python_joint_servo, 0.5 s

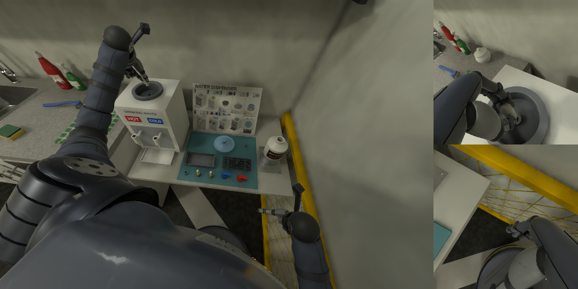R joints -14 14 -27 129 -2 -96 104, 326 -104 121, 6 58 -81, 36 -77 -53, 96, tips 15 -12 123, 21 106 124, 4 106 125, -13 107 122, -28 104 102. L joints 26 57 10 97 24 -102 70, 506 605 414, 29 -6 -96, -20 -98 0, 11, tips 15 -34 124, 24 -60 126, 5 -60 125, -10 -42 56, -22 -42 51. Torso joints 782. Base. Head 28 54. Camera 114 35 763, 52 27 -81, 47 -88 0
right.servo_j([-0.251, 0.242, -0.466, 2.247, -0.032, -1.680, 1.820])
right.gripper.move(0.096)
right.move_thumb(0.015, -0.012, 0.123)
right.move_index(0.021, 0.106, 0.124)
right.move_middle(0.004, 0.106, 0.125)
right.move_ring(-0.013, 0.107, 0.122)
right.move_little(-0.028, 0.104, 0.102)
left.servo_j([0.458, 0.991, 0.176, 1.699, 0.418, -1.782, 1.218])
left.gripper.move(0.011)
left.move_thumb(0.015, -0.034, 0.124)
left.move_index(0.024, -0.060, 0.126)
left.move_middle(0.005, -0.060, 0.125)
left.move_ring(-0.010, -0.042, 0.056)
left.move_little(-0.022, -0.042, 0.051)
torso.move(0.782)
base.move(0.000, 0.000, 0.000)
head.move(0.489, 0.944)

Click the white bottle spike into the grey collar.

right.servo_j([-0.251, 0.242, -0.467, 2.247, -0.034, -1.681, 1.821])
left.servo_j([0.412, 0.990, 0.207, 1.654, 0.407, -1.720, 1.202])
left.gripper.move(0.000)
left.move_thumb(0.018, -0.061, 0.112)
left.move_index(0.021, -0.046, 0.120)
left.move_middle(0.005, -0.046, 0.118)
left.move_little(-0.021, -0.041, 0.052)
head.move(0.487, 0.944)
